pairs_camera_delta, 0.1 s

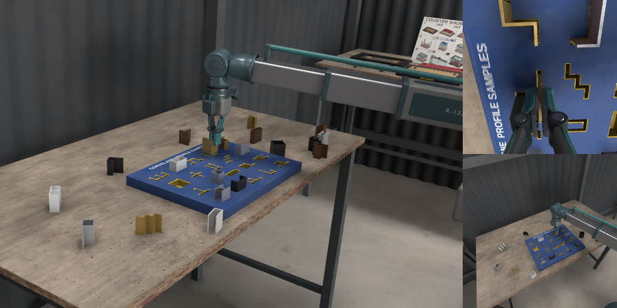R -48 -41 1615, -6 93 37, 84 25 -49, 2. Base. Camera 1465, 6 -93 -36

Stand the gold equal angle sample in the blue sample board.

position x=-1 y=+5 z=+1 rotation rx=+1.4 ry=+0.4 rz=-0.9 grip=-2
